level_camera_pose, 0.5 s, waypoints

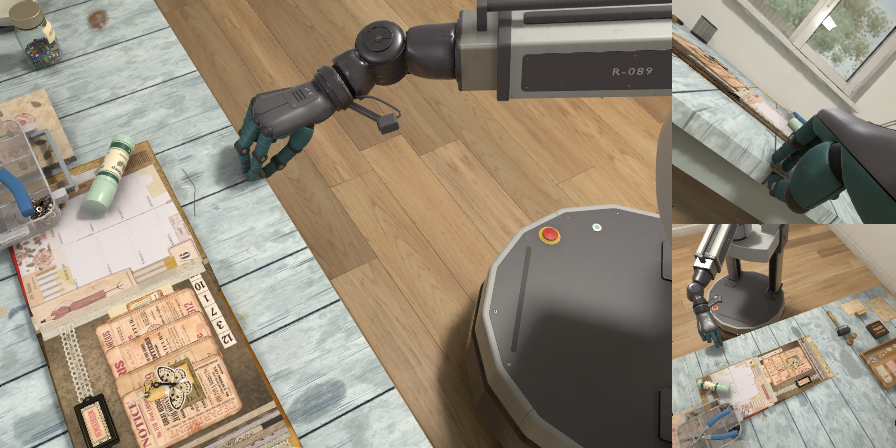R -104 717 598, -47 85 -26, -74 -53 -40, 13, tips 15 34 122, 24 61 123, 6 61 123, -9 32 78, -18 32 71. Camera 1472, 0 82 58, 100 0 0
R474679399453585474426447460013t500500500i500500500m500500500r500500500l500500500

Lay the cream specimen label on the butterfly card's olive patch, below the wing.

R476680400441574468435433465013m500501500l501500500
